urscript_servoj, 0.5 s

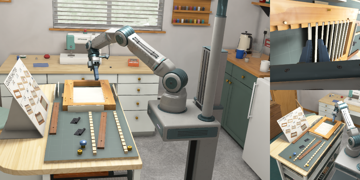R joints 39 54 -23 66 34 102 -72, 448 -362 99, -8 64 -76, -10 75 65, 13. Torso joints 547. Base. Camera 624 1550 708, -20 -92 -33, -98 20 6
servoj([0.6817, 0.9436, -0.4078, 1.1560, 0.5907, 1.7831, -1.2554])
rq_move(225)
set_torso([0.547])
set_base([0.000, 0.000, 0.0000])

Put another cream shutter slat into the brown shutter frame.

servoj([0.5103, 0.7303, -0.4315, 1.4540, 0.2458, 1.4142, -1.7573])
set_base([0.000, 0.000, 0.0003])
